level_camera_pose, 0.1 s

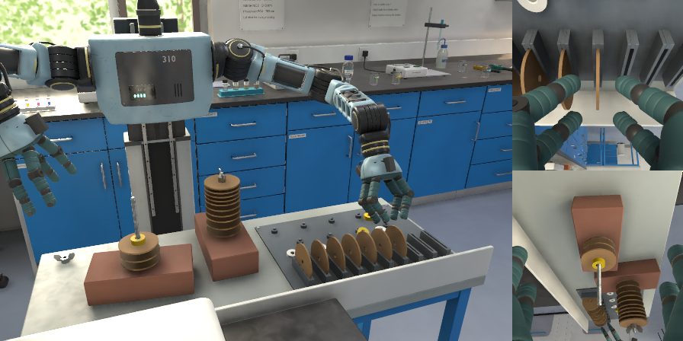R -362 310 653, 37 93 5, -14 0 99, 112, tips 19 -66 131, 19 66 131, -19 66 131, -19 -66 131. L 293 445 789, 16 85 -50, 95 0 31, 28, tips 18 22 131, 19 -22 131, -19 -22 131, -19 22 131. Base. Camera 534, 0 39 92, 100 0 0
R410578413537593505486500599112t500500500i500500500m500500500r500500500 L573611447516585450595500531028t500500500i500500500m500500500r500500500 B500500500

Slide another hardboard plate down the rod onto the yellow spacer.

L574614446516585450595500531018t500495500i500506500m500505500r500495500
